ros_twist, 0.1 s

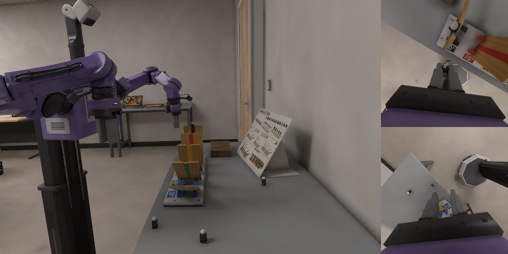R 371 -340 300, 0 0 -100, -94 33 0, 30. L 382 299 221, -4 22 -98, 44 -87 -21, 15. Base. Camera 806 -1020 472, -25 95 -19, 97 24 -5

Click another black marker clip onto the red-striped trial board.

right_twist: {linear: {x: 0.000, y: 0.000, z: 0.000}, angular: {x: 0.00, y: 0.00, z: 0.00}}
right_gripper: {position: 0.030}
left_twist: {linear: {x: 0.165, y: -0.204, z: 0.064}, angular: {x: 0.13, y: 0.12, z: -0.57}}
left_gripper: {position: 0.000}
cmd_vel: {linear: {x: 0.000, y: 0.000}, angular: {z: 0.00}}
